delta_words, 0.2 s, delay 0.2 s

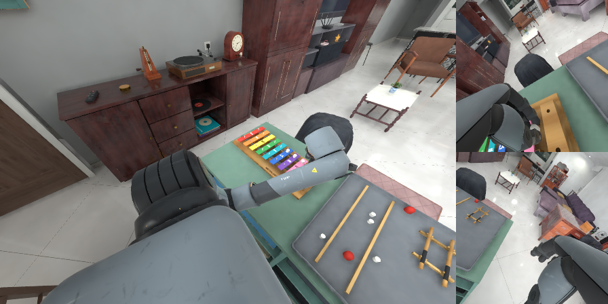R 488 212 -389, 0 100 0, 88 0 47, 96, tips 17 -13 122, 29 106 123, 6 107 125, -18 107 121. L 329 469 372, -1 100 -1, -61 -1 -79, 5, tips 16 -35 124, 24 -58 125, 6 -56 124, -14 -43 56. Base. Head 62 46. Camera 576, 0 72 70, 100 0 0

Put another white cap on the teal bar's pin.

R away 1t500500500 L left 25 down 6 away 70 cw 5 close 5t502490497i499507498m500504498r500500500 B500500500
